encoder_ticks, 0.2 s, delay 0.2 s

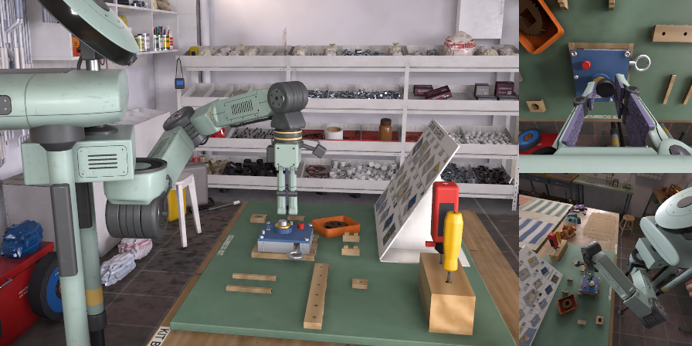R joints -73 108 60 122 58 104 -38, 564 40 127, 1 0 -100, -34 -94 0, 28. Torso joints 602. Base. Camera 269 -1188 502, 18 96 -23, 98 -18 -1
1212,3273,2728,3437,2713,3229,1618,28,602,0,0,2048

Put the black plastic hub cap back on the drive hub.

1165,3275,2750,3469,2717,3200,1647,20,602,0,0,2048
